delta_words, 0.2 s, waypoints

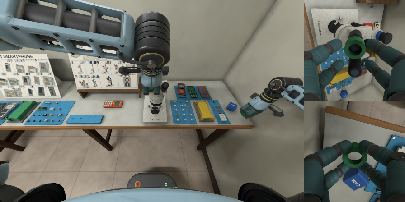R 555 504 325, 0 100 1, -97 0 -26, 10, tips 19 -11 130, 19 14 130, -19 14 130, -19 -14 130. L -3 263 312, -2 86 52, -2 -52 86, 34, tips 19 25 131, 19 -25 131, -19 -25 131, -19 25 131. Base. Head 0 50. Camera 1370, 0 77 64, 100 0 0

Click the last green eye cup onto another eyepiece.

R right 0 close 10t499507497i501487495m501486495r501513495 L up 7 near 4 tipaway 0 close 1t500500500i500500500m500500500r500500500 E499500
